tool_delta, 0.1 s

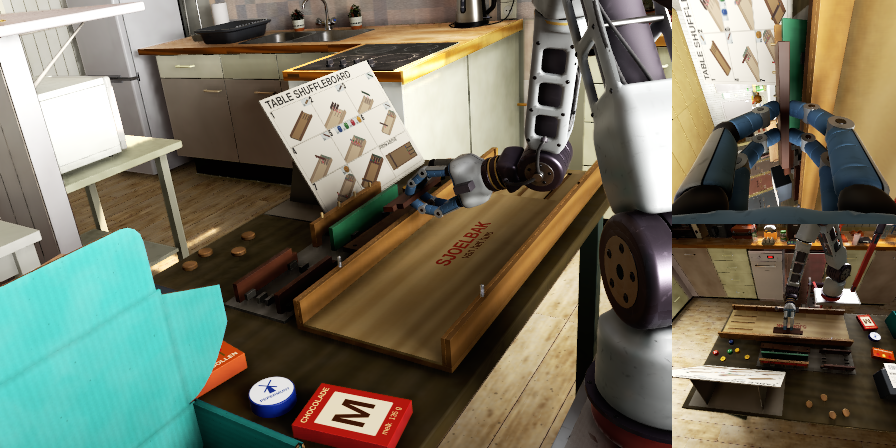R 105 444 1151, -78 33 54, 28 94 -18, 4, tips 18 -10 146, 18 10 146, -18 10 146, -18 -11 147. Base. Camera 543, -5 39 92, 99 12 0

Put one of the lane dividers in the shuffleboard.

R500471476500500500496t500517491i500477489m500475487r500526487 B500500500
